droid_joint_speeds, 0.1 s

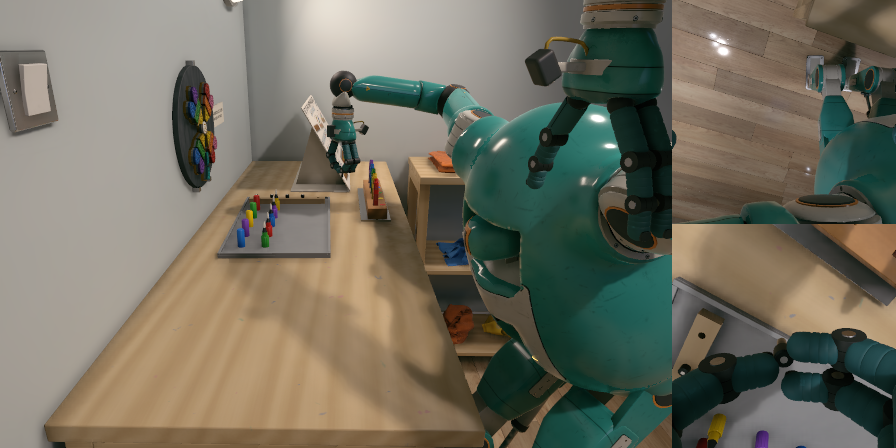R joints -49 74 82 107 -79 96 64, 247 -595 111, 3 3 -100, -36 93 2, 2, tips 0 -11 129, 12 10 131, -12 6 129. L joints 170 105 -82 131 -35 116 -17, 242 285 309, 0 0 -100, 0 -100 0, 126, tips 0 75 145, 12 -74 147, -12 -74 147. Torso joints 360. Base. Camera 580 645 441, -23 -91 -35, -97 25 0

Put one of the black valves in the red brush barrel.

[-0.10, -0.38, 0.52, 0.60, 0.23, 0.28, 0.94, 1.00, 0.000, 0.011, -0.001, 0.000, 0.000, 0.000, 0.000, 0.000, 0.000, 0.00, 0.00, 0.00, 0.00, 0.00, 0.00, 0.00, 0.00, 0.000, 0.000, 0.000, 0.000, 0.000, 0.000, 0.000, 0.000, 0.000, 0.000, 0.000, 0.000, 0.00]
